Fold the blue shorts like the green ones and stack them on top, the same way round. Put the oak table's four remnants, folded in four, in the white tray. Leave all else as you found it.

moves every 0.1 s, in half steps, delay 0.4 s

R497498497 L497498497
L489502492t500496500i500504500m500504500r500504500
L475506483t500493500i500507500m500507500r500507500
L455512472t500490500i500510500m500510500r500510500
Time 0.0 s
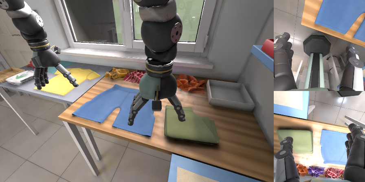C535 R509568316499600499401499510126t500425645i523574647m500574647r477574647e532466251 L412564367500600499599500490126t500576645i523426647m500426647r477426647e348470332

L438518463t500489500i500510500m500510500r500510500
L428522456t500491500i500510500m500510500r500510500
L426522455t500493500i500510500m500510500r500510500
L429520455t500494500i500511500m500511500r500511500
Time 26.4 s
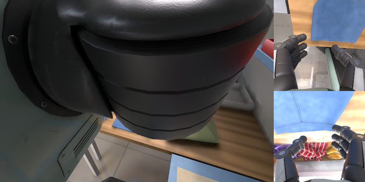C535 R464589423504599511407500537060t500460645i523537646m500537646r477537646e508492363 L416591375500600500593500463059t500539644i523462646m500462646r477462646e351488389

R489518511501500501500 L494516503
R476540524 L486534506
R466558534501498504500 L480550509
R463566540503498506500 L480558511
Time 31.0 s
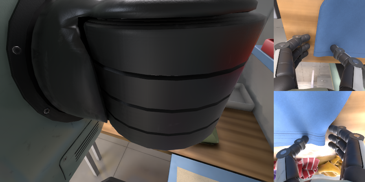C535 R455614432501599513407496537046t500465645i523529647m500529647r477529647e492514364 L411613378501600500593499463048t500536645i523471647m500470647r477465646e348505390

Rt500506500i500495500m500495500r500495500 Lt500495500i500505500m500505500r500505500
Ri500495500m500495500r500495500 Lt500495500i500505500m500505500r500505500
Rt500506500i500495500m500495500r500495500 Lt500495500i500505500m500505500r500505500
Rt500506500i500495500m500495500r500495500 Lt500495500i500505500m500505500r500505500
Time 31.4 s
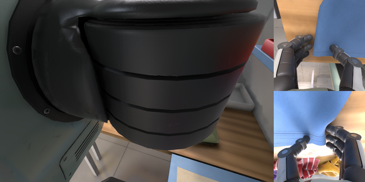C535 R455614432500599513407496537037t500468645i523523647m500523646r477523646e492514364 L411613378501600500593499463040t500534645i523477647m500476646r477468646e348505390

Rt500506500i500495500m500495500r500495500 Lt500501500i500505500m500505500r500505500
Rt500506500i500495500m500495500r500495500 Lt500501500i500505500m500505500r500505500
Rt500506500i500495500m500495500r500495500 Li500505500m500505500r500505500
Rt500506500i500494500m500495500r500495500 Li500505500m500505500
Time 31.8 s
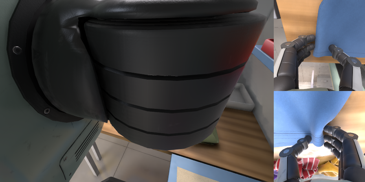C535 R455614432500599513407496537027t500473645i523518647m500517647r477517647e492514364 L411613378501600500593499463032t500532645i523483647m500482647r477471646e348505390

Rt500506500i500494500m500495500r500495500 L500506497i500505500m500505500r500505500
Rt500506500i500494500m500494500r500495500 Li500505500m500505500r500505500
Rt500507500i500494500m500494500r500495500 Li500506500m500505500
Rt500507499i500493499m500494499r500494499 Li500506500m500505500r500504500
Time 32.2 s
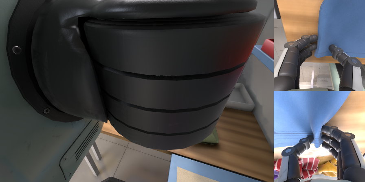C535 R455614432500599513407496537017t500477645i523513647m500512647r477512647e492514364 L411613378501600500593499463027t500532645i523488647m500487647r477476646e348505390

Rt500507499i500493499m500493499r500494500 Li500506500m500505500r500504500
Rt500505499 Lm500505499r500504500
Rt500513494i500493497m500491496r500495497 Lr500504500
Rt500525487i500487493m500485492r500489493 Lm500503500r500504500
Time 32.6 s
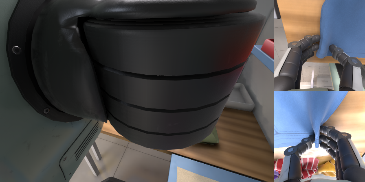C535 R455614432500599513407495536007t500483646i523507647m500507647r477506647e492514364 L411613378501600500593499463022t500532645i523494647m500493647r477481646e348505390

Rt500533480i500483490m500480489r500485491 Lr500504500
Ri500485492 Lr500504500
Rt500530482r500491495 Lr500504500
Lr500504500
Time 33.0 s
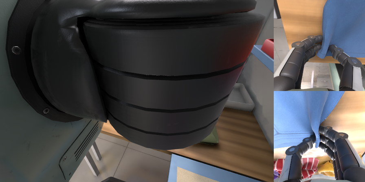C535 R455614432500599513407495536003t500485646i523503647m500505648r477501647e492514364 L411613378501600500593499463017t500532645i523499647m500498646r477485646e348505390

Rr500497499 Lr500504500
Rt500527484 Lr500504500
Lr500504500
Lr500505500
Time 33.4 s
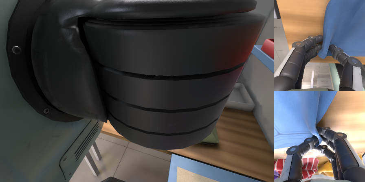C535 R455614432500599513407495536000t500490644i523497644m500508648r477490640e492514364 L411613378501600500593499463015t500532645i523500647m500500647r477489646e348505390

hold
Lr500505500
Lt500495499i500503498m500503498r500502499
Lt500482495i500509495m500509495r500507496
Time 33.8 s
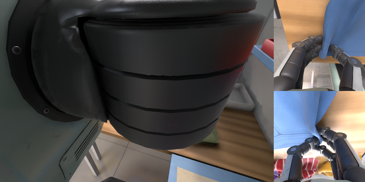C535 R455614432500599513407495536000t500491643i523497644m500509648r477488639e492514364 L411613378501600500593499463015t500532645i523500647m500500647r477494646e348505390

Lt500471490i500514492m500514492r500512493
Lt500471489i500513493m500513493r500512493
Lt500476490r500510495
Li500505497r500506498
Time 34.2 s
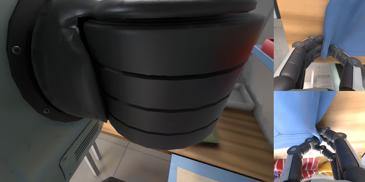C535 R455614432500599513407495536000t500491643i523497644m500509648r477488639e492514364 L411613378501600500593499463014t500532644i523500647m500500646r477498646e348505390

R503502500 Lt500478490
hold
Lr500502499
hold
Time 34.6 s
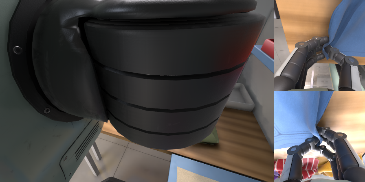C535 R455614432500599513407495536000t500491643i523497644m500509648r477488639e492514364 L412614378501600500593499463001t500520642i523511641m500502645r477510640e348505390

Lr500502499
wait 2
R503494497 L500490497
R503486497499498501500 L503476494
R506478497497498500500 L508458491
R508470494497498500500 L514446489501498501500t500480491
